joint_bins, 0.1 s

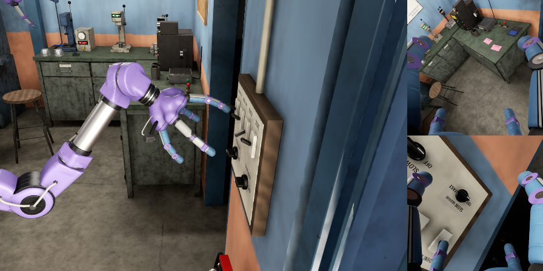R joints 56 4 86 30 -112 -44, 838 -345 1257, 75 -20 -64, 26 97 0, 195, tips 0 -110 179, 110 0 179, 0 109 179, -101 0 182. L joints 38 112 106 -141 103 -61, 466 696 1533, 60 62 -50, 77 -62 17, 195, tips 0 110 179, 110 0 179, 0 -110 179, -110 0 179. Camera 451 -1094 1677, 41 79 -45, 89 -45 3

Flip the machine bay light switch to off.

122 126 139 130 120 132 255 128 128 128 128 128 128 128 128 128 127 128 127 128 128 128 128 128 128 255 128 128 128 128 128 128 128 128 128 128 128 128
